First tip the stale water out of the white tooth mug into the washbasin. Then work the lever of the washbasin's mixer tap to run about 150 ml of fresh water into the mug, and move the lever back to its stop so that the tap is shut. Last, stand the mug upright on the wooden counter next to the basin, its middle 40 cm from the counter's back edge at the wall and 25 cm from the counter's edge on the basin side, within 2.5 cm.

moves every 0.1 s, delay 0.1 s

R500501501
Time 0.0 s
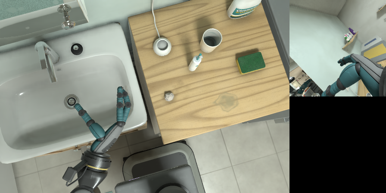C582 R472665277465497594594497535080t513490603i518589604m503590605e529682182

R502504505499500500500
R506508512498499499500
R511515522497499498500
R516522532495498497500
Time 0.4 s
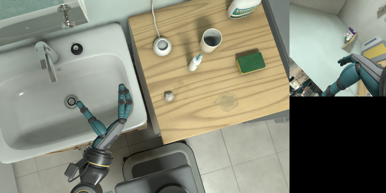C582 R473666280465498594593497535080t513490603i518589604m503590605e529682183

R519528541494498497500
R522531547493497496500
R524533549493497496500
R525534550492497496500
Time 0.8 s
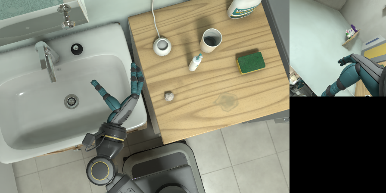C582 R480676295462507592592495538080t513490603i518589604m503590605e528682184

R525534551492498496500
R525534551492498496500
R525534551492497496500
R525534551492497496500
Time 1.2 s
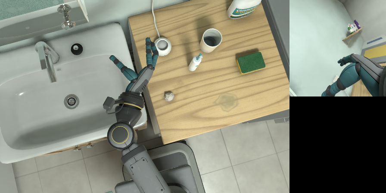C582 R489689313460518590591495542080t513490603i518589604m503590605e524680191

R525534551493497496500
R525534550493497495500
R527535549493496495500
R529535547492496495500
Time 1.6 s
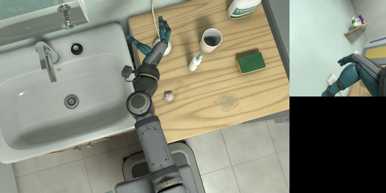C582 R499703334457530585588494546080t513490603i518589604m503590605e517680206

R532537545492494495500
R534538542492493494500
R537538538492491494500
R540540533492490493500e512514538
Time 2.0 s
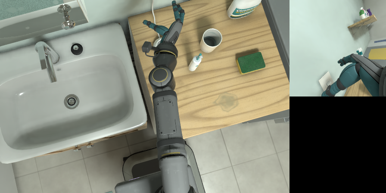C582 R510715347454541579584493553080t513490603i518589604m503590605e515683218

R542539526492489493500
R543537519492488494500
R543533514493487494500
R546533509493485494500e542519519
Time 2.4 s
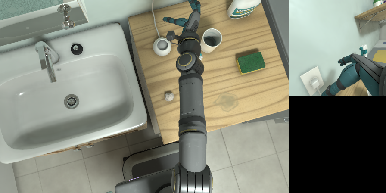C582 R525729356447553567575493565080t513490603i518589604m503590605e524688230

R550535504493484493500
R553536499493482493500
R554536494493481492500
R554535489493480492500
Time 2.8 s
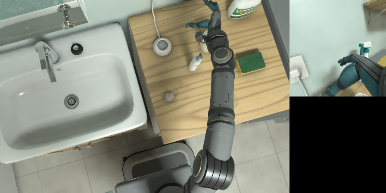C582 R545744356440565547557494582080t513490603i518589604m503590605e541698238

R552533485493480493500
R548530482493481494500
R543527482494483494500
R537523484495486495500
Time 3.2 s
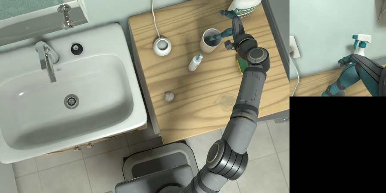C582 R563755349437573525535497594080t513490603i518589604m503590605e552710243

R529519487496488496500
R521514490497492497500
R513510493498494498500
R507505497
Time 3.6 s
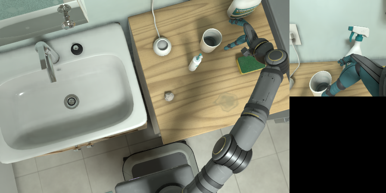C582 R571760345438577515524500597080t513490603i518589604m503590605e556718245

hold
hold
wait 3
R499502500
hold
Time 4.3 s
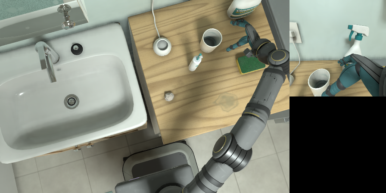C582 R573761344438577514522500598080t513490603i518589604m503590605e557720246

hold
hold
R496506500
R491512501
R484520502
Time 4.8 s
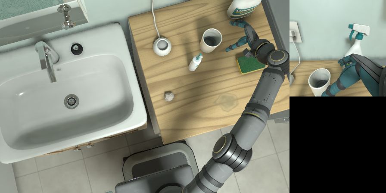C582 R571763344438577514522500598080t513490603i518589604m503590605e557719246

R480525503
R478528504
R479527504
R482523504
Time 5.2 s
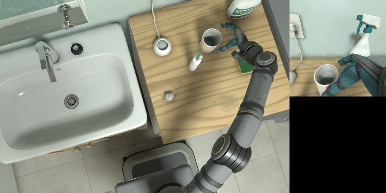C582 R564772346438577514522500598080t513490603i518589604m503590605e555718246

R485519503
R489515502
R492511501
R495506501
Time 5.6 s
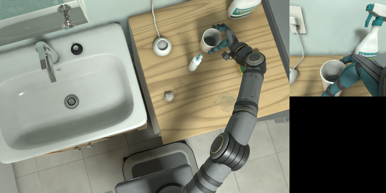C582 R559778347438577514522500598080t513490603i518589604m503590605e555719247

hold
hold
hold
Rm500494500
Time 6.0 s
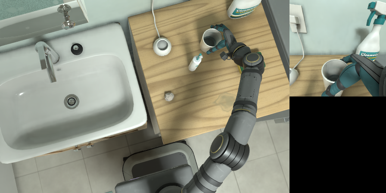C582 R559778347438577514522500598080t513489603i518590604m503590605e555719247

Rm500489500
Rm500488500
Rm500488500
Rm500488500
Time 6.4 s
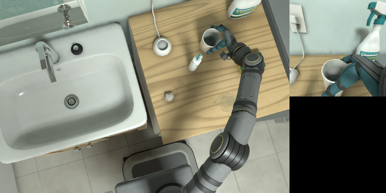C582 R559778347438577514522500598080t513489603i518590604m503579605e555719247

Rt500505502i500496501m500499500
Rt500520504i500488503m500497500
Rt501534504i499481504m500493499
Rt501534502i499480503m500488499
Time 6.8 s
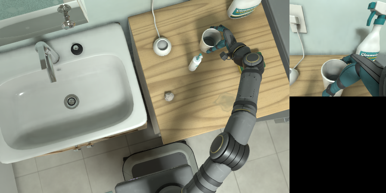C582 R559778347438577514522500598071t512496605i518583606m503577606e555719247

Rt501530500i499479501m500484497
Ri500479501
Ri500482501
Ri500485501
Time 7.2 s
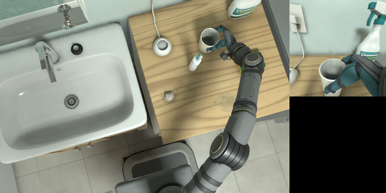C582 R559778347438577514522500598061t512501606i517577607m503574605e555719247

hold
R499497500
R498489502501500501500
R496476504
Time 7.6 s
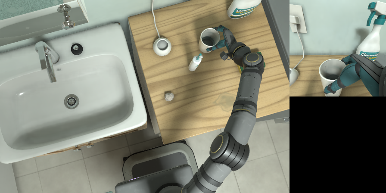C582 R558777347438577514522500598061t512501606i517577607m503574605e554718247

R493463505502500502500
R485455506
R472454506502499502500
R458461505
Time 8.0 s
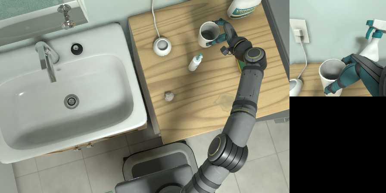C582 R555764349436576515522499598061t512501606i517577607m503574605e552714246

R447473503501498501500
R441483501500498500500
R438489500
R436493499499498498500
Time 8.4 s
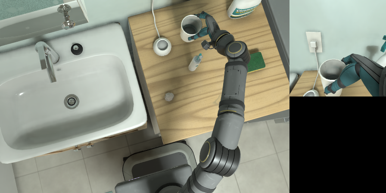C582 R532754350435575515520498598061t511501606i517577607m503574605e542704243

R436497498499498497500t503528500m501486499
R436501497499499495500
R437505497499500494500
R437509495499499492500
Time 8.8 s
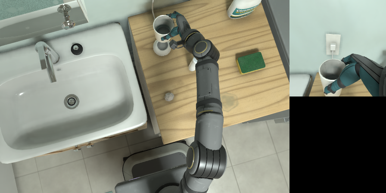C582 R509754350440579513519498598061t512501606i517577607m503573606e532699242

R437511493499499490500
R439514488499498488500
R441518482500497485500
R447522476500496482500
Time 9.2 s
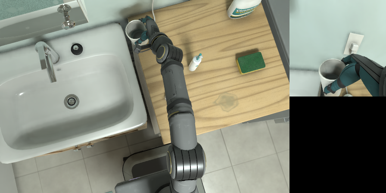C582 R489758347449585511516497599061t513501606i517577607m504573606e522697242

R453524471500495480500
R460526468500494479500
R464527467500494479500
R466527466500494479500
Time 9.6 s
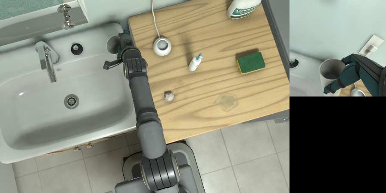C582 R471769335474596508508494600061t513501606i517577607m504573606e501695235

R466527466500494479500
R466527466500493479500
R465527466500493478500
R466527466500493478500
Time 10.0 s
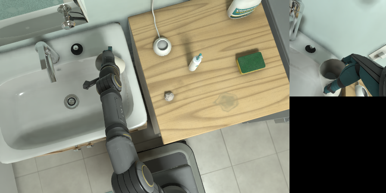C582 R460779323500600507498493600061t513501606i517577607m504573606e484698227

R465527466500494478500t500528500i500486501m500487498
R468526468500494479500
R472524470500495479500
R480518476501496480500
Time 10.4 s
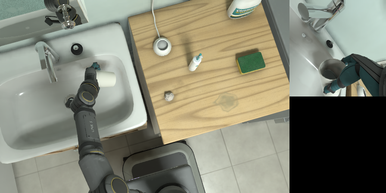C582 R448788311526596508488495599061t514501606i518577607m504573606e470707218

R487513481501497481500
R494508486502498482500
R499504490502499482500
R502502493502500482500t499527500m500488498
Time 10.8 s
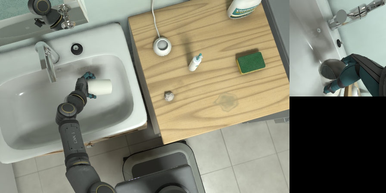C582 R446791305545589510485496599061t514501606i518577607m504573606e465713214

R504501494503500482500
R505501494503500482500
R505501494503500482500
R504501494502500482500
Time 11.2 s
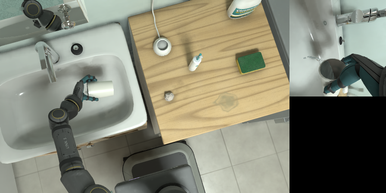C582 R448791303566574513484497599061t513501606i518577607m504573606e460721211

R504501494502500482500
R505501494503500482500
R505502494503500482500
R505502494503500482500
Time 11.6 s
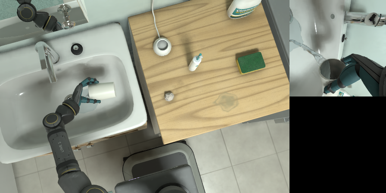C582 R450790301581556515483497599061t513501606i518577607m504573606e457728210

R505502494502500483500
R505501495502499484500
R505501496502500486500
R504501497502500489500
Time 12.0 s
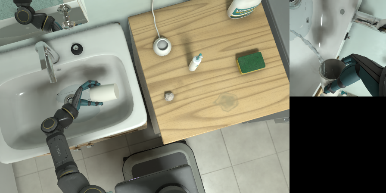C582 R451790299590540517482498598061t513501606i518577607m504573606e456733209

R503502497501500492500
R502501498501500495500t498527500
R501501499
hold
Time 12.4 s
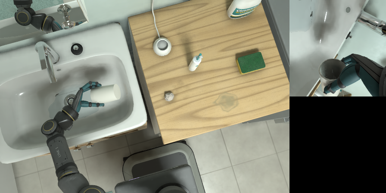C582 R452790298594531517482498598061t512501606i518577607m504573606e455737208

hold
hold
hold
R501501500
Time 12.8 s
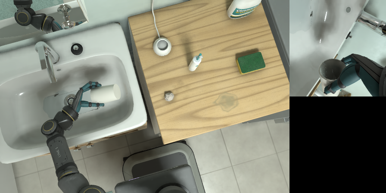C582 R452790298594531517482498598061t512501606i518577607m504573606e455737208

R502501500
hold
hold
hold
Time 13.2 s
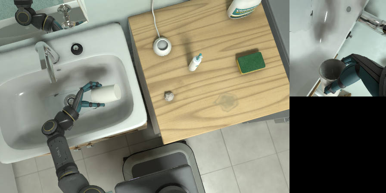C582 R453790298594531517483498598061t512501606i518577607m504573606e455737208

R498501501500500502500
R495502501499500506500
R492503501498501511500
R489503501498501515500t500526500m500488499
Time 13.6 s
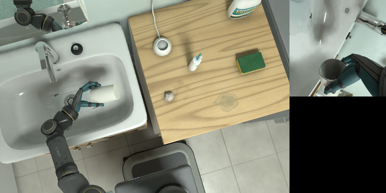C582 R451791298591537517483498598061t512501606i518577607m504573606e456736209

R487504501498502518500
R485505501498502520500
R485506501498502522500
R485505501498501522500
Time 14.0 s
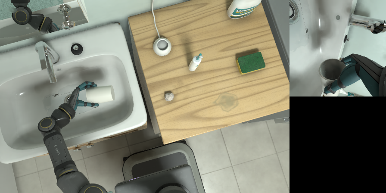C582 R445793298580559513486496599061t512501606i518577607m504573606e457731210

R486505501497501522500
R485505501497501522500
R485506501497502522500
R485506501498502522500
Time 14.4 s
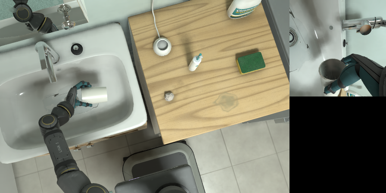C582 R439796298560579510489496599061t512501606i518577607m503573606e459725211

R486506502498502522500
R486506502498501522500
R487506502498501522500
R488505502499501522500
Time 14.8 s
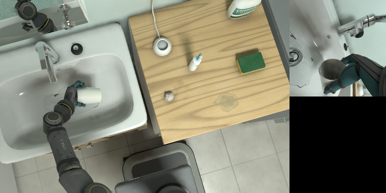C582 R434798299540592507491496600061t512501606i518577607m503573606e460721212

R488504503499501522500
R489504504500501522500
R490504506501502522500
R491504506502502522500
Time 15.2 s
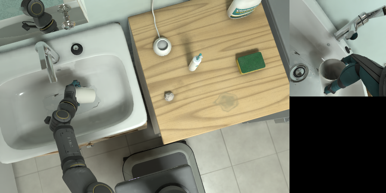C582 R428800300509599507495494600061t512501606i518577607m503573606e463716213

R491503506502502522500
R491503506502501522500
R492504507502501522500t501525500
R492504507503501522500
